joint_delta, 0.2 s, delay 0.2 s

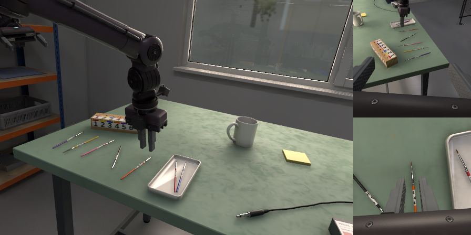R joints 13 80 -30 74 -62 -2 -107, 414 -585 54, 17 1 -99, 6 -100 0, 20. L joints 49 54 -56 109 -50 33 -142, 428 15 275, -13 -93 -33, -97 19 -13, 110. Torso joints 806. Camera -103 -964 380, 82 46 -34, 52 -85 9

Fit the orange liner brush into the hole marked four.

R507475495474505488479500
